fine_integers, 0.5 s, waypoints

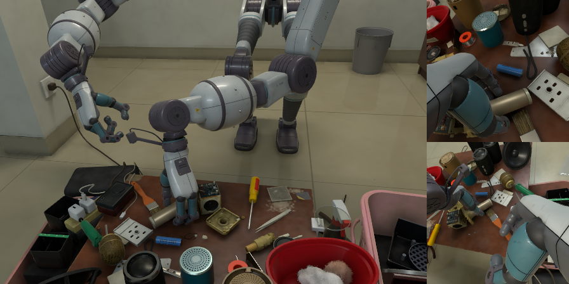R 637 -387 185, -34 67 -66, 90 3 -44, 25, tips 24 27 133, 25 90 135, 8 54 93. L 791 -214 31, -7 -26 -96, -68 -70 24, 43, tips 21 -26 153, 30 -90 154, 6 -90 155. Camera 1415 37 648, -83 -18 -53, -18 98 -4
63731,-38665,18478,-17477,-15015,-2401,2461,2409,2705,13341,2482,8977,13531,843,5435,9293,79104,-21382,3073,26665,-10571,453,4299,2147,-2636,15325,2982,-8972,15442,589,-8978,15473

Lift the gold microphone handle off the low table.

63705,-38618,18435,-17529,-14963,-2434,2476,2416,2684,13349,2457,8947,13474,807,5357,9372,79099,-21395,3087,26654,-10399,578,2536,2155,-3378,15325,2978,-8153,15443,591,-7772,15478
